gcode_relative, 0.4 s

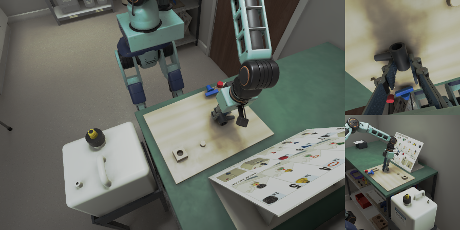R 536 105 35, -31 3 -95, -9 -100 0, 30. Base. Camera 842 -203 597, -54 21 -81, 40 92 -3

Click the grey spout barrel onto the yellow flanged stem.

G91 G1 X0.1 Y0.0 Z15.8 A0.0 B0.0 C0.0 S0.1
